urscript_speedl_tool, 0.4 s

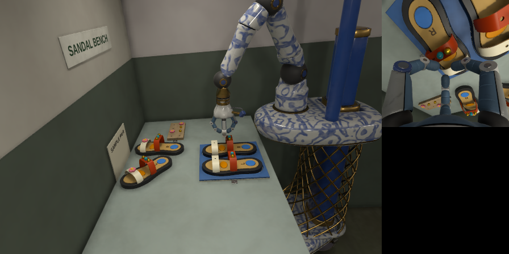R 103 538 995, 0 100 0, -91 0 -42, 25, tips 0 -21 133, 18 10 132, -18 10 132. Base. Camera 638, -4 44 90, 100 9 0

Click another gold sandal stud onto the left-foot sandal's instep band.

speedl(in_tool([-0.228, 0.081, 0.015, 0.00, 0.01, 0.37]), a=5)
rq_move(209)
set_thumb([0.000, 0.000, 0.000])
set_index([0.000, 0.000, 0.000])
set_middle([0.000, 0.000, 0.000])
set_base([0.000, 0.000, 0.000])
